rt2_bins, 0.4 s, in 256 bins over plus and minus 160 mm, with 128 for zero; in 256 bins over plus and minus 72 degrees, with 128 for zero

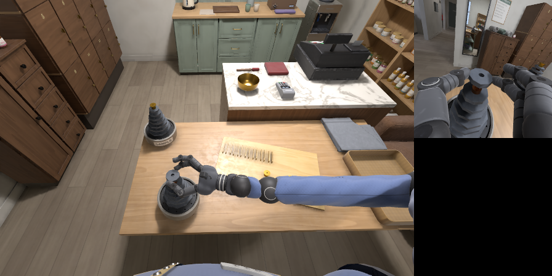R 501 124 1062, 27 95 -17, 95 -23 20, 57, tips 0 -39 176, 15 53 178, -15 30 176. Base. Head 0 50. Camera 132 -7 1728, 64 0 -77, 0 -100 0

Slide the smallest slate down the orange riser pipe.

0 128 128 121 128 128 128 184 128 128 128 128 128 128 128 128 128 128 128 128 128 128
